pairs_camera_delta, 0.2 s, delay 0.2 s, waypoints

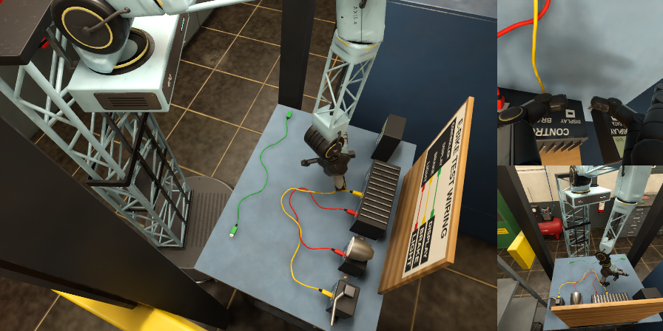R 322 16 1085, 42 31 85, -1 -94 35, 37, tips 0 -33 158, 30 125 156, 0 28 160, -30 125 157. Base. Camera 1038, -5 -50 -86

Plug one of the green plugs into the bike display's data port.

position x=-41 y=-69 z=+35 rotation rx=+3.8 ry=-17.1 rz=-14.5 grip=+1 thumb thumb_x=+0 thumb_y=+1 thumb_z=+1 index index_x=+0 index_y=+0 index_z=+0 middle middle_x=+0 middle_y=+0 middle_z=+0 ring ring_x=+0 ring_y=+0 ring_z=+0 | base forward=+0 left=+0 turn_left=+0.0
